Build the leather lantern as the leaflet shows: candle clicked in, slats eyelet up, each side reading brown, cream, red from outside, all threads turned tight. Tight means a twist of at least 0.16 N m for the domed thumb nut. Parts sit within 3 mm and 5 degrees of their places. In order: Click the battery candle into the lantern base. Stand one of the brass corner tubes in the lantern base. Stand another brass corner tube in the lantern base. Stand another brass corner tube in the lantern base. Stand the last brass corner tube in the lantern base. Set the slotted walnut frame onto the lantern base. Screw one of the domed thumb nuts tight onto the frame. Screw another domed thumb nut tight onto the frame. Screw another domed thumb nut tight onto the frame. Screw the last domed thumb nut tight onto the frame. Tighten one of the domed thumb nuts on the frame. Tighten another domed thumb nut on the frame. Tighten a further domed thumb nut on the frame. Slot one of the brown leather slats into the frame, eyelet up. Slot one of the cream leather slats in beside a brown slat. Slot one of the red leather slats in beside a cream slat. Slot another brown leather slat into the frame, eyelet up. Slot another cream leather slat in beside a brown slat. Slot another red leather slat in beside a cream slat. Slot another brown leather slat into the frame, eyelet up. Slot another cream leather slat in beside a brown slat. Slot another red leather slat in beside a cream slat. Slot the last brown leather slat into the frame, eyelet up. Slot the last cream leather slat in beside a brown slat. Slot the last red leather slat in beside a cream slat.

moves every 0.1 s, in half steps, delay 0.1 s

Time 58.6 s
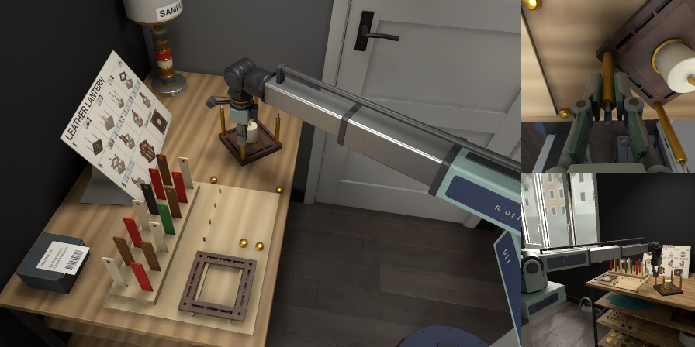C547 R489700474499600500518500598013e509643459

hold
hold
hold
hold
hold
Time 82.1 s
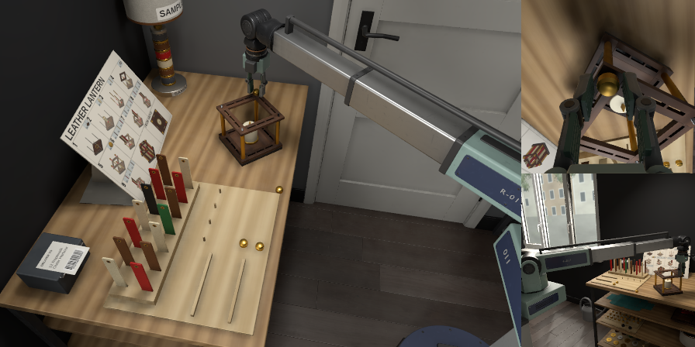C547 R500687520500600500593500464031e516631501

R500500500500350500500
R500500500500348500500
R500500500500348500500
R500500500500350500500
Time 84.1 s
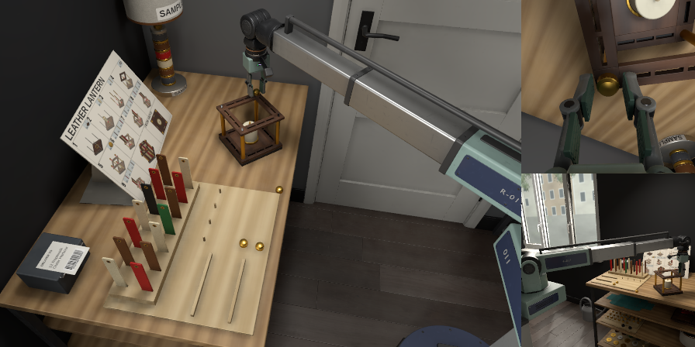C547 R500687520500600500411500455031e516631501

hold
hold
hold
hold
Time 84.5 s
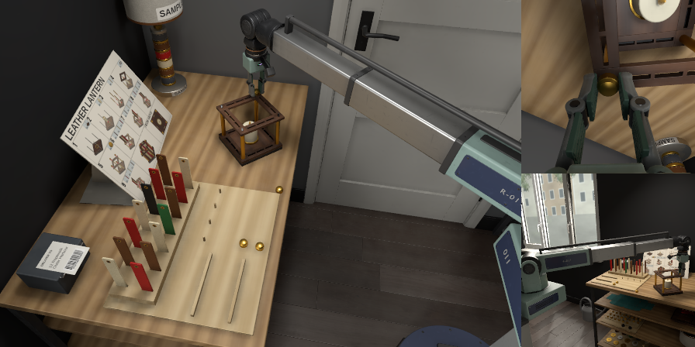C547 R500687520501600500412500452022e516631501

hold
R499500498500548500500
R499500498500594500500
R499500498500632500500
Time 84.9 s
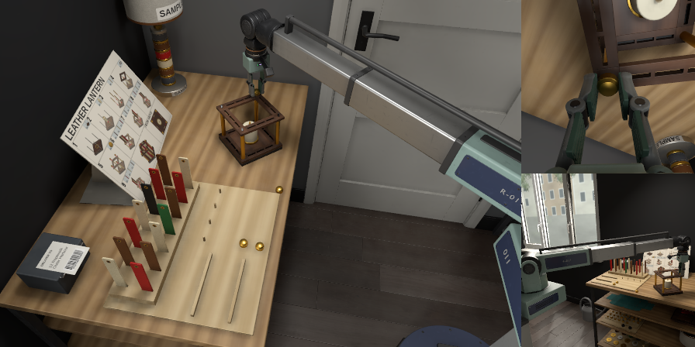C547 R500687520501600500405501470022e516631501

R500500500500644500500
R500500500500648500500
R500500500500650500500
R500500500500652500500
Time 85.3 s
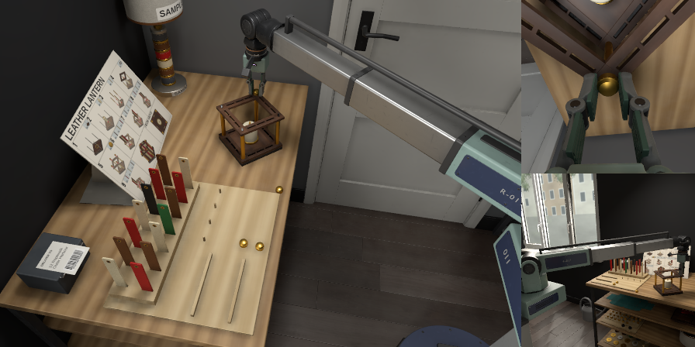C547 R500687520500600500412500548022e516631501

R499500498500652500500
R499500498502652499500
R499500498502650499500
R499500498500650500500
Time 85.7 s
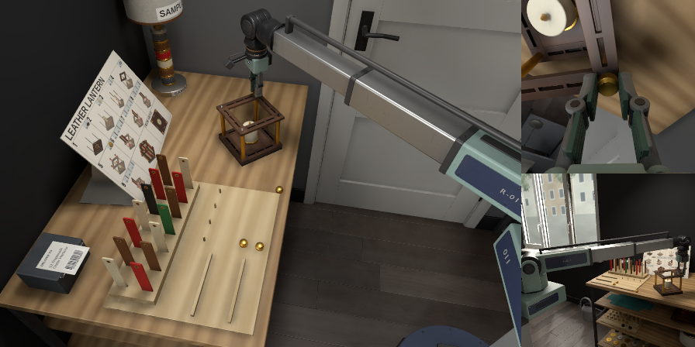C547 R500687520500600500467500594022e516631501

R500500500500650500500
R500500500500652500500
R500500500500652500500
R499500498500652500500
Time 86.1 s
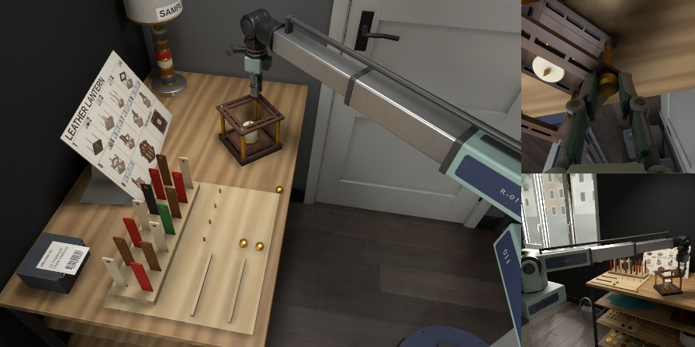C547 R500687520500600500547500588022e516631501

R499500498500650500500
R499500498500650500500
R499500498500650500500
R499500498500652500500
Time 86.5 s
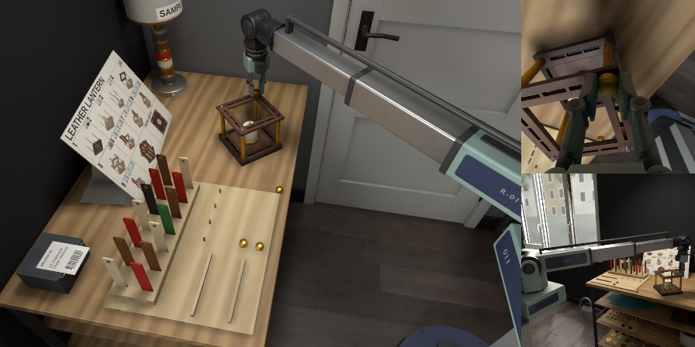C547 R500687520500600500599500514022e517631501

R499500498500652500500
R499500498500652500500
R499500498500650500500
R499500498500650500500
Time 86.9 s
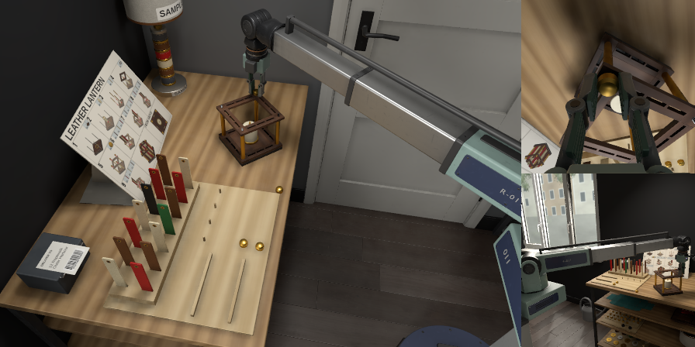C547 R500687520500600500583500444022e517631501

R499500498499650498500
R499500498499652498500
R499500498500652500500
R499500498500652500500
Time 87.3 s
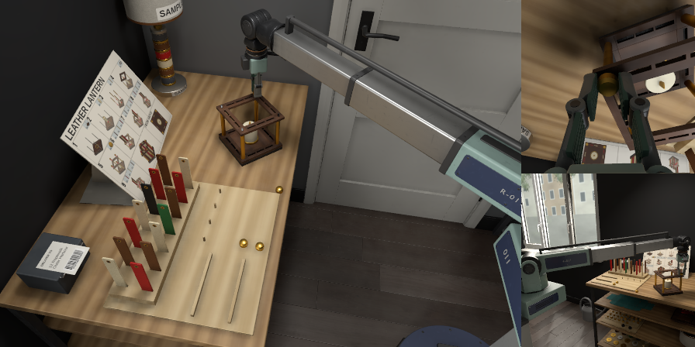C547 R500687520500600500515500401022e516631501

R499500498500644500510
R499500498500604500509
R500500500500560500500
hold
